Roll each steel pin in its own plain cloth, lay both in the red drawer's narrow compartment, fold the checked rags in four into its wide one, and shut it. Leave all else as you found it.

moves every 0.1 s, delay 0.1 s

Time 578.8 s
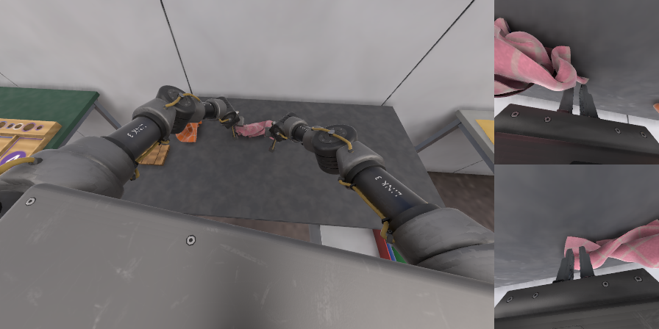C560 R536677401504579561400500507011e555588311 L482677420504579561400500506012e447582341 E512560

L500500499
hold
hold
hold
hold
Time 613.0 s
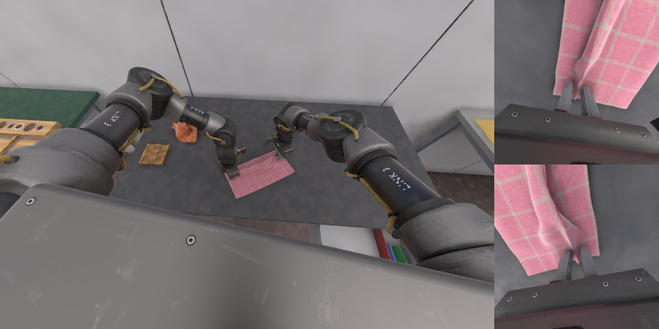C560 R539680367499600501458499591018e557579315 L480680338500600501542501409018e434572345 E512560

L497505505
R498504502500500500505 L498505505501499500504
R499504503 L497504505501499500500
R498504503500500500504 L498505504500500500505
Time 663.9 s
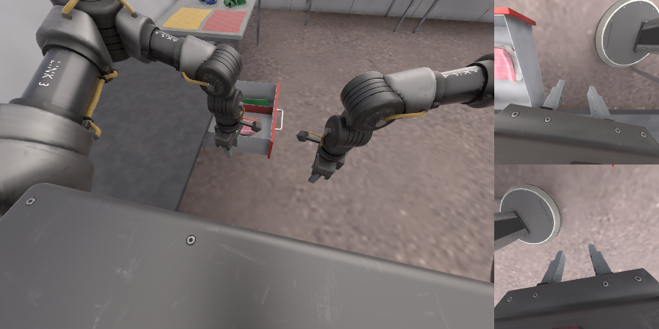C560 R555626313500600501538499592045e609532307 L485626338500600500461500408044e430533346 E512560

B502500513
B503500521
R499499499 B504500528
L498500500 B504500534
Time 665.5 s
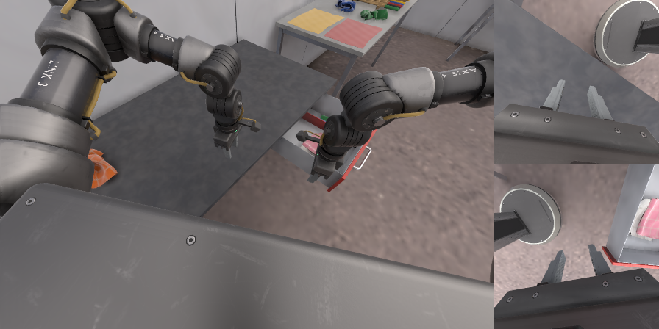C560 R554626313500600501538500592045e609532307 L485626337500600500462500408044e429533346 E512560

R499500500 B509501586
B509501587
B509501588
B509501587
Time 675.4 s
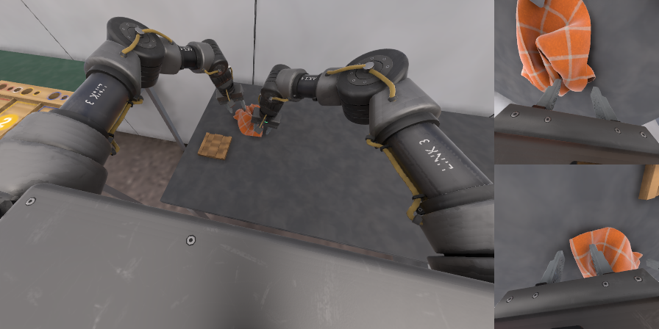C560 R515647379489597522403485519048e556552320 L489643408527595517404527502057e439550347 E512560

hold
hold
hold
hold
hold
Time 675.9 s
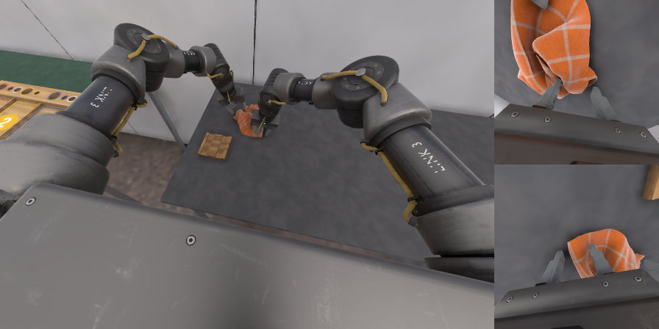C560 R514649379489597522403485519048e555553320 L489644408527595518404527502057e440551347 E512560

R501500500500500500492 L500500500500500500491
hold
hold
hold
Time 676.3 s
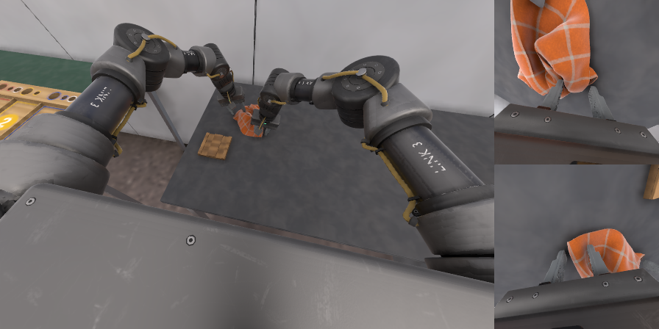C560 R515649379489597522403485519040e556553320 L489644408527595517404527502048e440551347 E512560

R500500499500500500493 L500500500500500500492
hold
hold
hold
R500499500500500500494 L500499500500500500492
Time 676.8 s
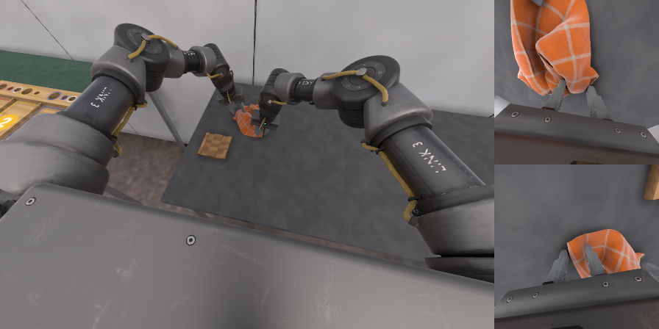C560 R515649379489597522403485519033e556553320 L489644409527595517404527502040e440551347 E512560

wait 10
R500500500
hold
hold
hold
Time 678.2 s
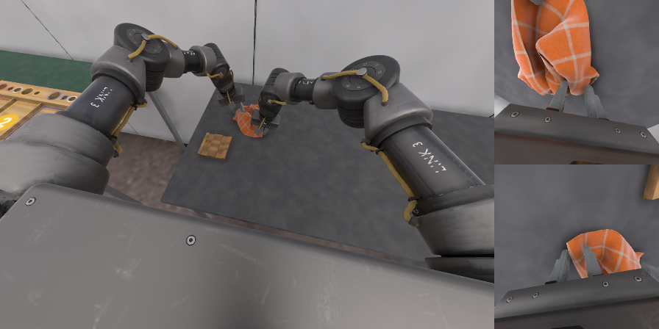C560 R515649379489597522403485519027e556553320 L489644409527595517404527502032e440551347 E512560

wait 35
R500500500500500500491 L500500499500500500492
hold
L500500500
hold
hold
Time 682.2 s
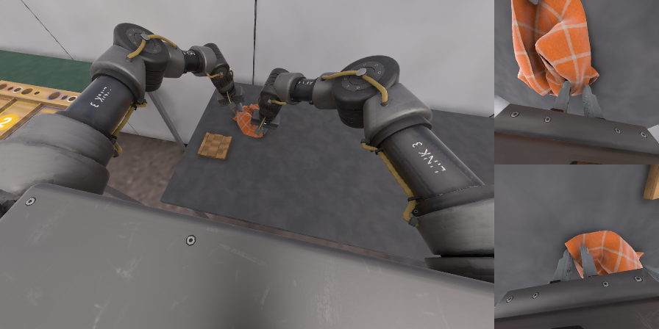C560 R515649379489597522403485519018e556553320 L489644409527595517404527502024e440551347 E512560

hold
R500500499500500500494 L500500500500500500490
L500500500500500500490
hold
hold
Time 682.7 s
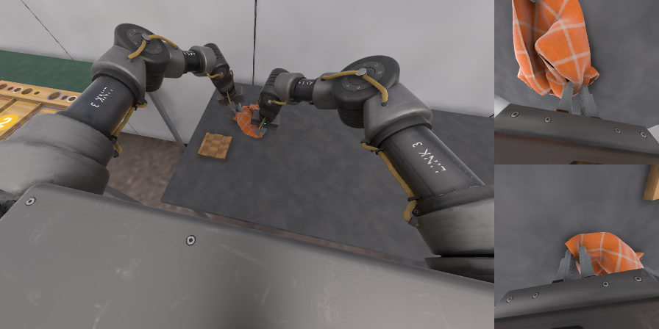C560 R515649379489597522403485519012e556553320 L489644409527595517404527502014e440551347 E512560

R500499500500500500496 L500500499500500500494
hold
L500499500500500500503
R500500500
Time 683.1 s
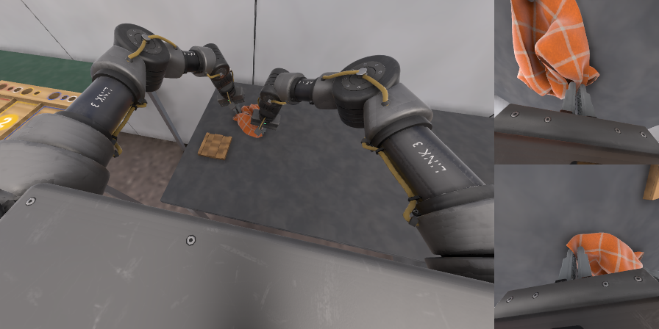C560 R515649379489597522403485519006e556553320 L489645408527595517404527502006e440551347 E512560

R500500500500500500495 L501499500500500500495
hold
hold
L500500500
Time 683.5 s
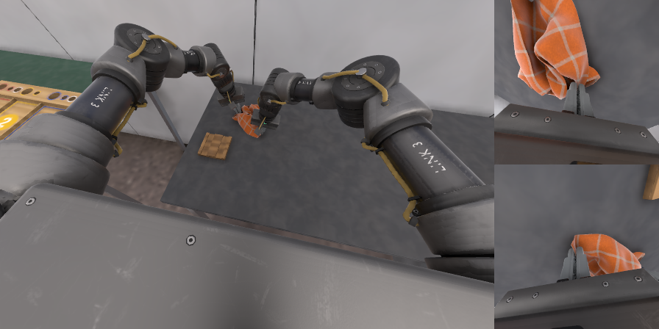C560 R514649379489597522403485519002e556553320 L489644409527595517404527502003e440551347 E512560

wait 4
R503492497 L498491497
R506484495 L497482494
R508478494 L496475492
R507478493 L496476490
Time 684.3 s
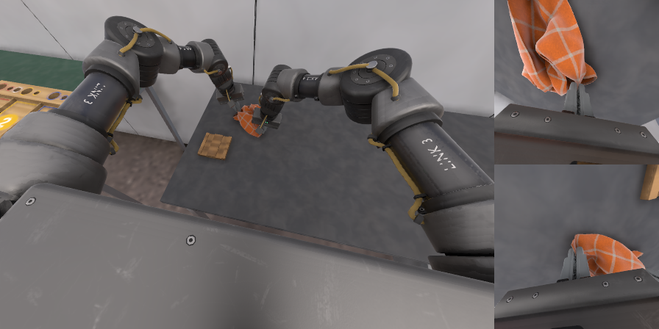C560 R516644378489597522403485519002e560548320 L489639407527595518404527502003e436547347 E512560

R507478492 L496476492
R507480493 L496478493
R505486496 L498485495
hold
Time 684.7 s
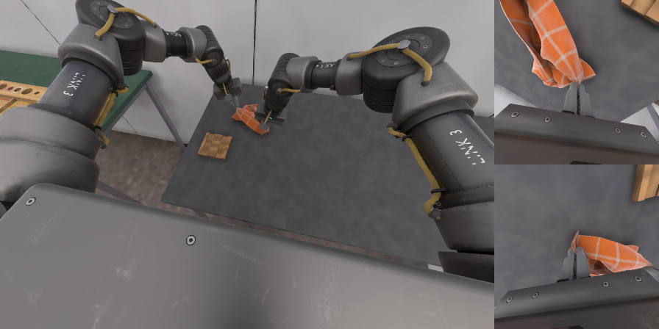C560 R519636375489597522403485519002e565542320 L487631404527595518404527502003e431540347 E512560

hold
hold
hold
hold
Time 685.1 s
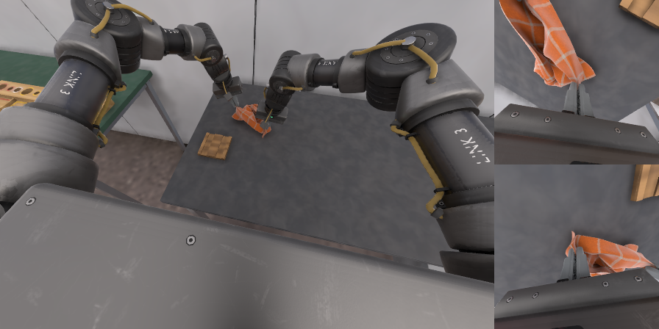C560 R519636375489597522403485519002e565542319 L487631404527595517404527502003e431540347 E512560

hold
hold
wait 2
R503487498499501498500 L501489498500493503500
R506474497498503495500 L503477496499486506500
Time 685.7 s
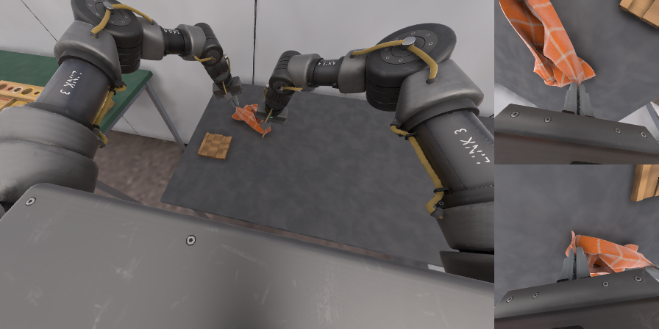C560 R519636375490597522403485519002e565541319 L487631404527595517404527502003e432539347 E512560

R508465496498504494500 L506469494498481508500
R509466496498504493500 L506470491498480508500
R510467497498504493500 L505471491498480508500
R509468497497504494500 L504472491498480507500
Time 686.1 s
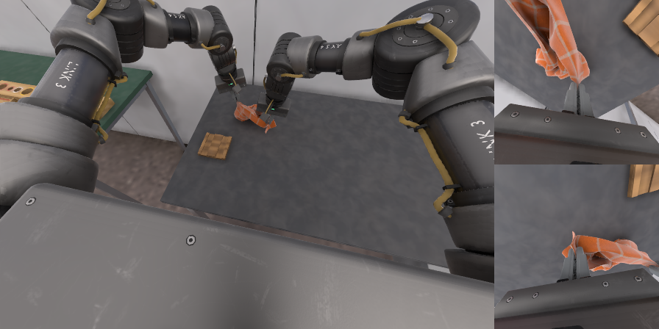C560 R522624374498598520403493524002e562531318 L489620402513597521404518478003e439531346 E512560

R509468497497502496500 L505472490497481505500
R509468496497499498500 L505471489496482502500
R510468496498497499500 L506471488496483499500
R511468496498497500500 L506472487496483498500
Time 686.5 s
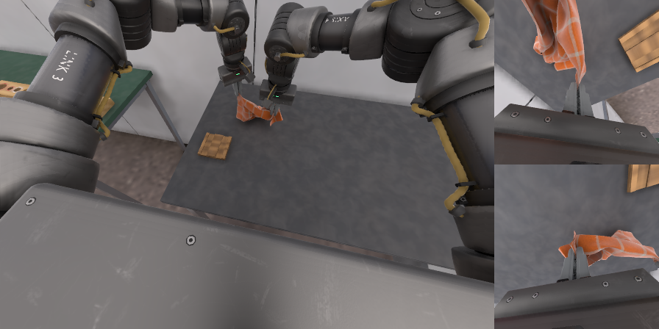C560 R525611373503599516403499526002e562523316 L490608398503598519412512454003e445525344 E512560

R512468497497497500500 L505473486496482498500
R512468497497497500500 L505472486496482498500e505481494
R512470496498497500500 L505473485496483498500e505477492
R513470496498497500500 L505473484497483499500e505475490
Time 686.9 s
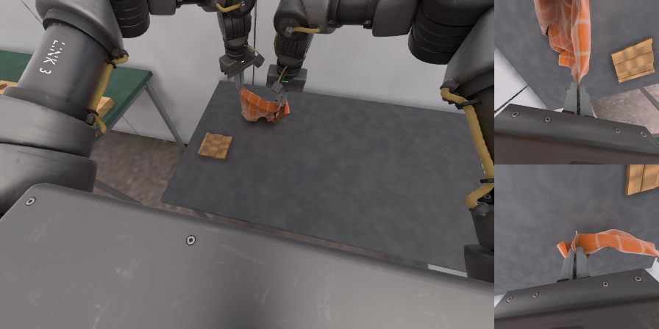C560 R530599371502599513402499521002e565514313 L493598392503599515426512434003e446518341 E512560

R514471495498497500500 L505475482497483499500e503477490
R513472495497497500500 L506476482496482498500e503478490
R513475495497497500500 L506477481496482498500e503479490
R513478496497497500500 L507478481496482498500e503480490
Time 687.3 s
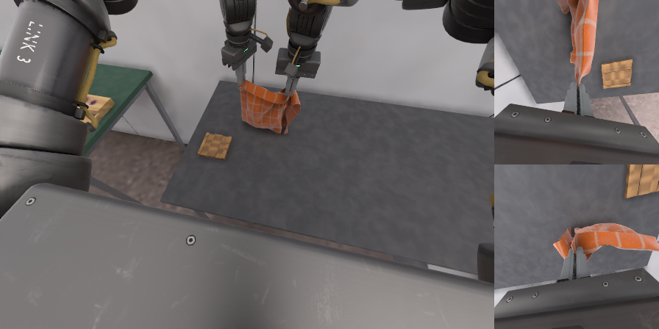C560 R535588370501599511402500517002e568508310 L495588386502599511444510418003e447509338 E512560

R514479496498495500500 L508479479497482499500e504479489
R514480495498493500500 L510480477497480499500e505478488
R515480493498492499500 L511482474497480500500e506480487
R514482492497491499500 L512483472497480500500e506481487
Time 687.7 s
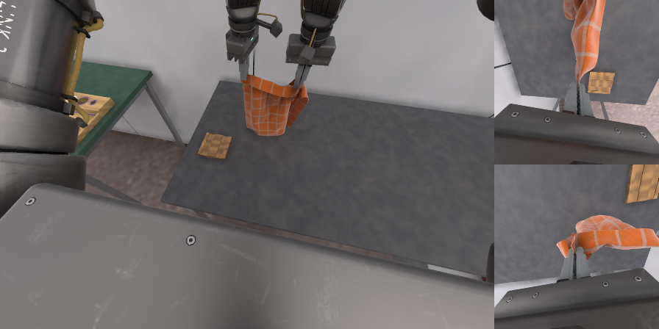C560 R540580368501600508401500510002e571502307 L498580377501600507467507406003e449501333 E512560

R514483492497491500500 L512483471497479499500e504484489
R514484492497491500500 L513483470497479499500e504484489
R514485491497491500500 L514485467497479499500e504485489
R515486490497491500500 L516486465497479500500e506483487
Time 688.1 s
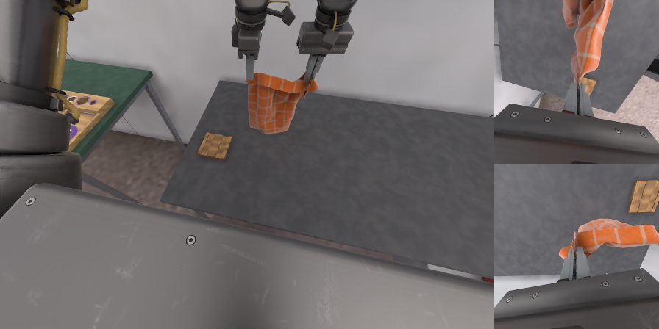C560 R546573365500600504400500498002e573497304 L503574366500600504493504400003e450494328 E512560

R516487490497491500500 L516487463497479500500e506484487
R514489491498492500500 L516488466497481500500e505489490
R509493494498495500500 L510492477498487499500
L504497490
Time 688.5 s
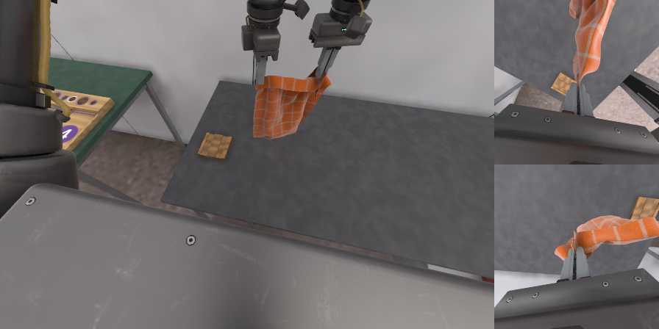C560 R551569362500600501401500487002e576494302 L509569353500600501520501402003e452490325 E512560

L500500499499499500500
L499500501499500500500
hold
hold
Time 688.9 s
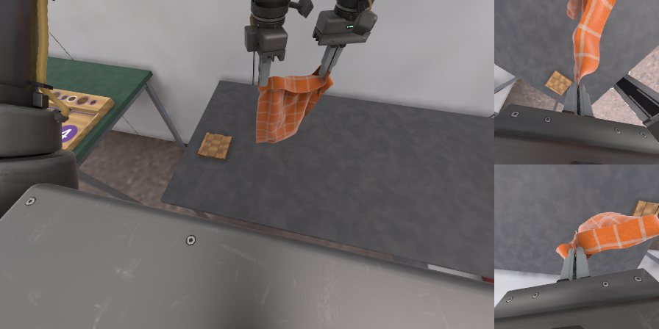C560 R552568361500600500401500486002e575494301 L509569351500600500522500403003e452490324 E512560

R500500499501499500500
L500500500
R500500500
hold
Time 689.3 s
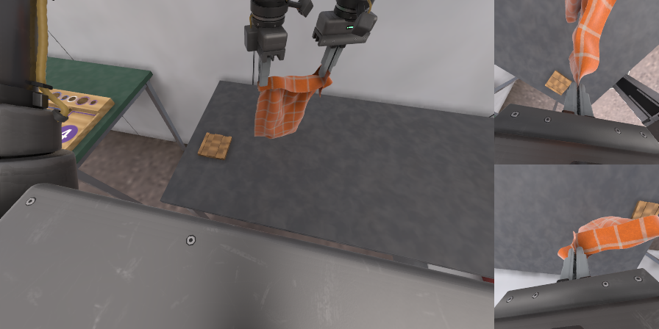C560 R552569361500600501401500486002e576494301 L509569352500600500522500403003e452490325 E512560

hold
hold
hold
hold
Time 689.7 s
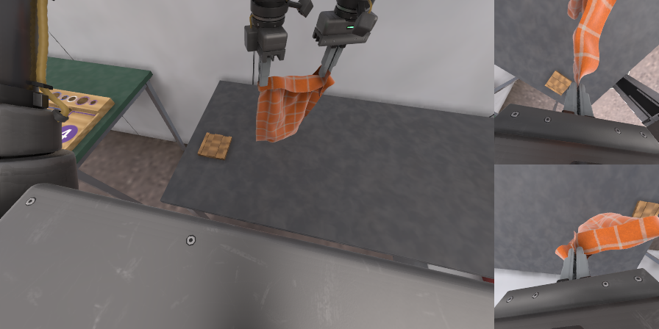C560 R552568361500600501401500486002e576494301 L509569352500600500522500403003e452490325 E512560

hold
hold
hold
hold
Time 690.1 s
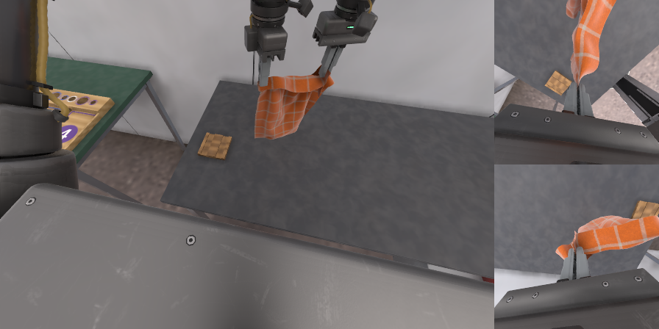C560 R552568361500600501401500486002e576494301 L509569352500600500522500403003e452490325 E512560

hold
hold
hold
hold
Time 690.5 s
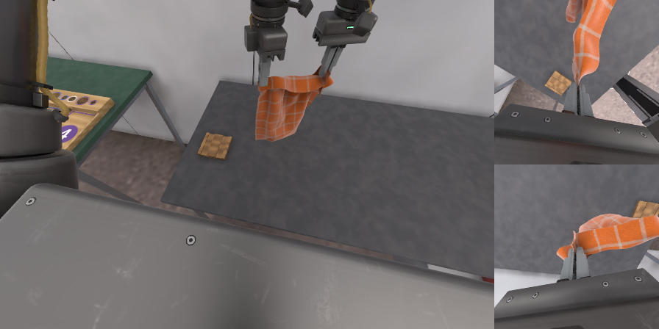C560 R552568361500600501401500486002e576494301 L509569352500600500522500403003e452490325 E512560

hold
hold
hold
hold
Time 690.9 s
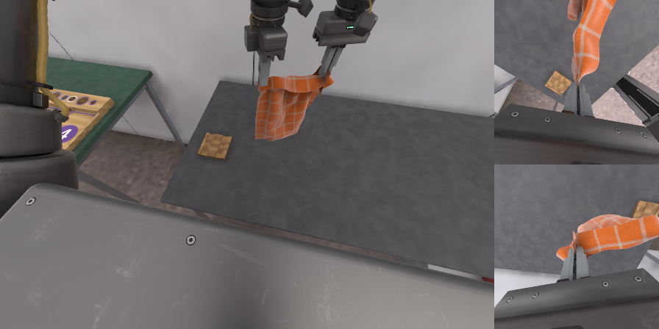C560 R552568361500600501401500486002e576494301 L509569352500600500522500403003e452490325 E512560

hold
hold
hold
hold
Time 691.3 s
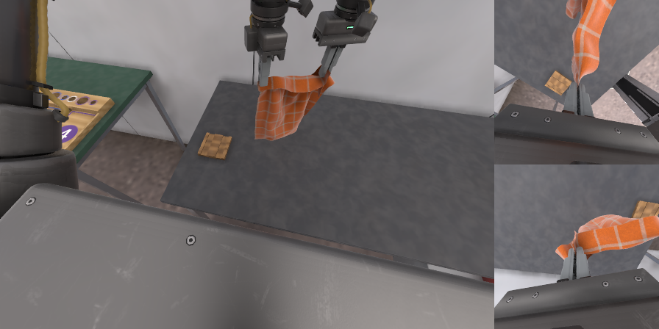C560 R552568361500600501401500486002e576494301 L509569352500600500522500403003e452490325 E512560

hold
R502511500500507500500 L501512499
R505523500500513500500 L502524499
R507531500500517500500e517516508 L503531499
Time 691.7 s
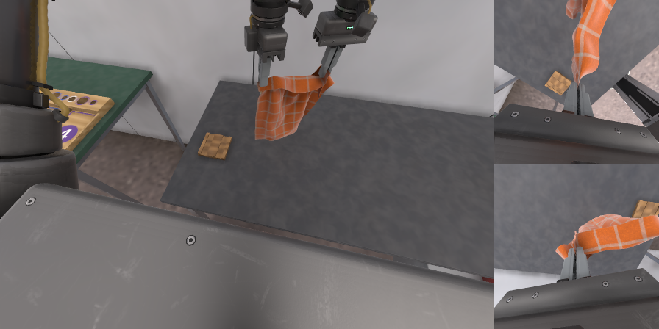C560 R552571361500600501400500491002e578496303 L510571352500600500522500403003e452492327 E512560

R508529500500517501500e517514506 L504528500
R507525499500517500500e514515506 L504525498
R506521497500517500500e513515506 L503522496
R504517495500513500500 L502518494
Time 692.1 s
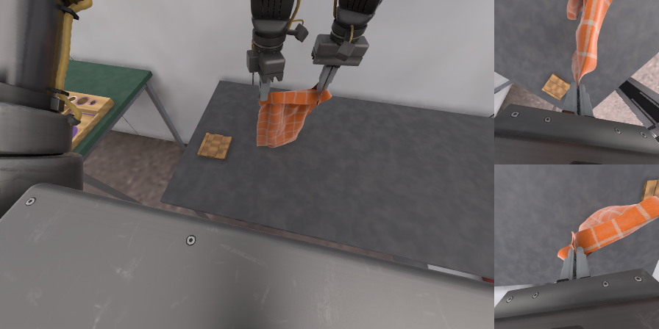C560 R555582361500600500401500514002e584502305 L511582351500600500522500403003e453498330 E512560

R503515491500508500500 L501515490
R502513485500505500500 L500513484
R500512479500504500500 L499511479
R500512476500505500500 L499511476
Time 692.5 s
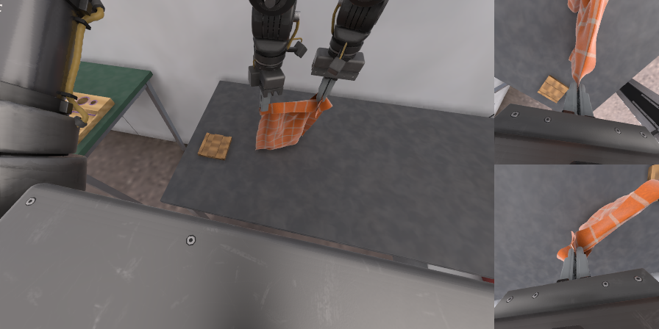C560 R556588357500600500403500525002e590505304 L511588346500600500522500403003e452501332 E512560

R500512475500504500500 L499512475
R500515475500503500500 L499515475e501504502
R501517475 L500517475
R502520475 L501519474
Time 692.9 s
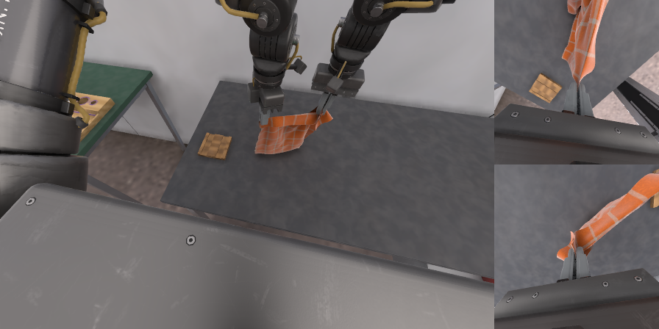C560 R556593347500600501404500529002e598507303 L511593337500600500522500403003e453503334 E512560

R502520474 L502521473
R502522473 L501522472
R502523473 L501523473
R502524474 L502523474
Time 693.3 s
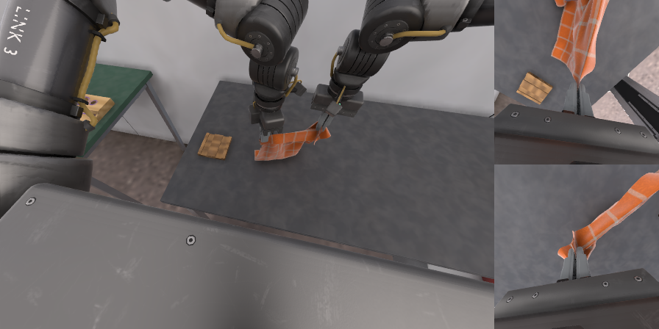C560 R557601337500600501404500529002e604512302 L512602327500600500522500403003e456508336 E512560

R503524474e510511499 L502524474
R503524475 L502523475500501500500
R503524476 L502524475500502500500
R503525476 L503524476500502500500e520514500
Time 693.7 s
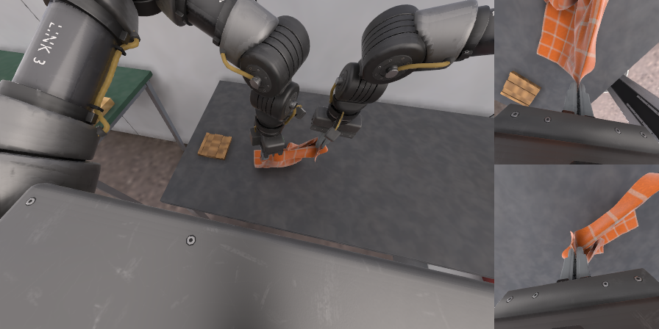C560 R557611327500600501404500529002e608517302 L513610317500600500521500402003e462514337 E512560

R503525477 L503525476500502500500
R504525478 L503525477500502500500
R504526478 L503526477499503500500
R504527478 L503526479499503500500
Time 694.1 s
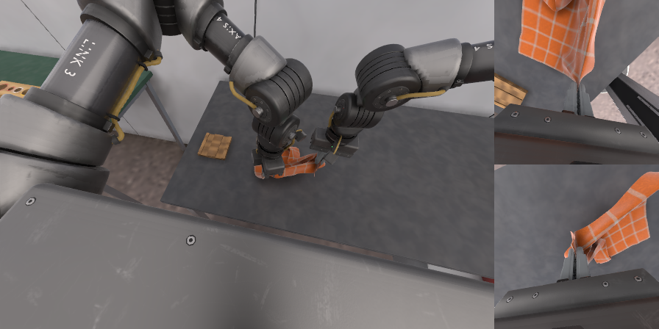C560 R559621318500600501404500529002e611524303 L514621308500600500518500402003e470521336 E512560

R503527479 L503526479500503500500
R503526480 L503527479
R504526480 L503527479500502500500
R504527480e502521503 L503527480
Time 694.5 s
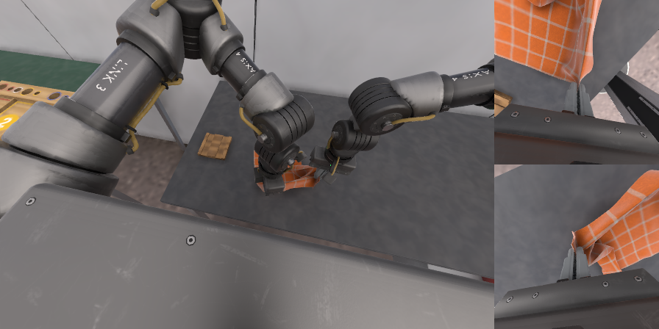C560 R560631310500600501404500529002e613533305 L515631300500600500515500401003e479531335 E512560

R504528481e501522503 L504527481500502500500
R504528482 L504528481e517534495
R504526483 L503526483500502500500e513537496
R503517489 L502517488
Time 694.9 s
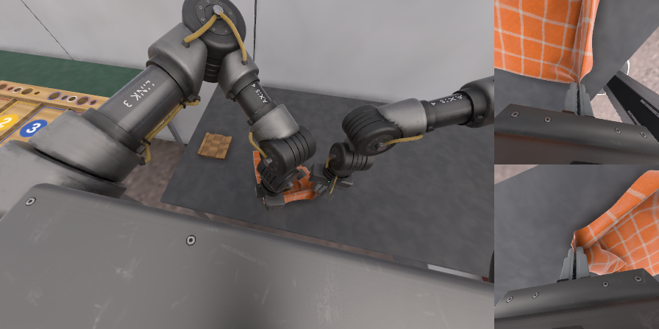C560 R561641303500600501404500529002e613541305 L517641292500600500513500401003e485542333 E512560

R501507495
hold
hold
hold
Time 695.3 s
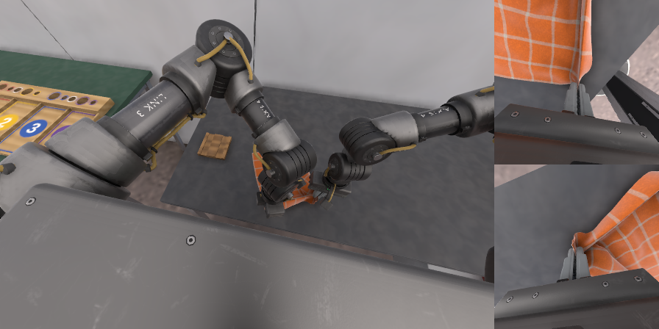C560 R562645301500600501404500529002e613543306 L517645290500600500512500401003e486545333 E512560

hold
hold
R501501499500500500515 L500501499500500500514
R501502498500500500518 L500502498500500500518
R501502497 L500502496
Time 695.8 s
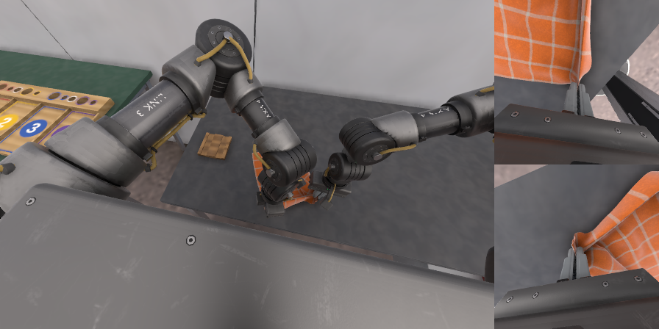C560 R562645301500600501404500529003e614544305 L517645290500600500512500401012e486545333 E512560

R501502496500500500520 L501502496500500500511
R501502496 L501502496
R500502496 L501502497
hold
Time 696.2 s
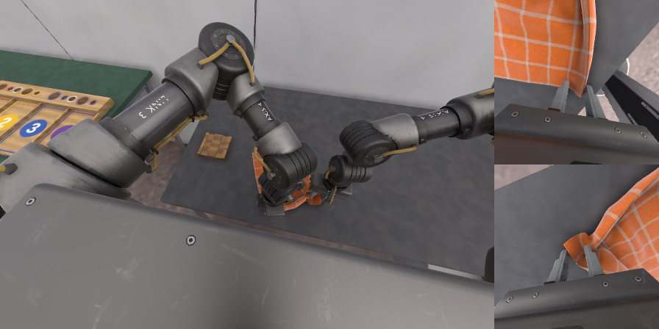C560 R562646299500600501404500529030e614545305 L517646289500600500512500401030e487546332 E512560

hold
R500500500
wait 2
R502483502500504500505 L499483502500499500505
R503466505500508500510 L499467504500499500510
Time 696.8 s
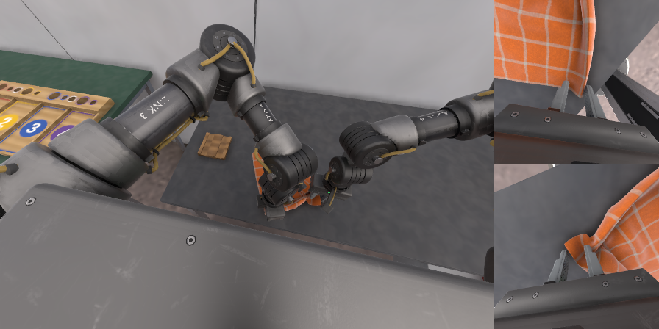C560 R562646299500600500404500529030e614543305 L517646288500600500512500401030e487545332 E512560

R503461509500510500500 L499462507500499500500
R503470510500511500500 L498470509500499500510
R503484514500514500500 L498483513
R502494517500517500500 L498494516500498500500
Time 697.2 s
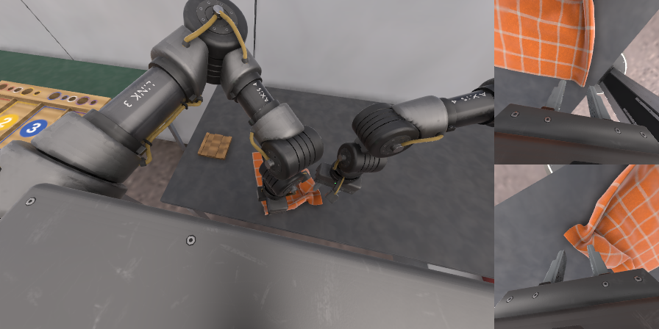C560 R564633303500600501409499542040e617533302 L517633292501600500514500401041e483535334 E512560

R500500520500518500500e496496502 L498500520
R499500522500519500500 L497501523500498500500
R497500526500519500500 L496501526500498500500
R495501529500519500503 L495503530500498500500e479497509
